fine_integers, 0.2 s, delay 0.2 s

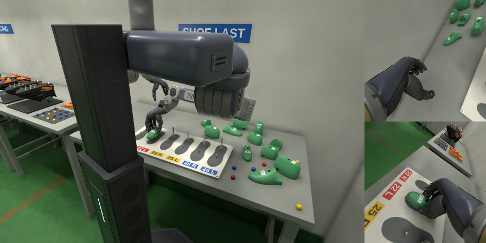R 237 240 63, -14 -4 -99, -30 95 0, 32, tips 15 23 124, 20 71 126, 4 70 125, -12 66 122, -28 67 109. L 423 378 157, 0 0 -100, -94 34 0, 64, tips 15 -8 124, 21 -87 126, 4 -86 125, -12 -87 122, -28 -89 109. Base. Camera -311 -438 545, 67 59 -45, 66 -75 0
23747,24043,6253,4507,-29584,320,3232,1481,2345,12449,2048,7130,12568,420,7025,12508,-1224,6593,12183,-2754,6663,10932,42286,37845,15721,18051,-25684,52,6395,1517,-750,12440,2093,-8651,12553,416,-8639,12531,-1237,-8732,12158,-2754,-8883,10900,0,0,0

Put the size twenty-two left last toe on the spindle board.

23352,24091,5680,4631,-29553,344,1735,1581,3945,12049,2048,6030,12268,420,6525,12308,-1324,6594,12183,-2747,6647,10929,42291,37865,15707,18050,-25684,52,6417,1526,-730,12439,2090,-8651,12505,414,-8656,12533,-1239,-8714,12157,-2716,-8968,10905,-18,-3,1
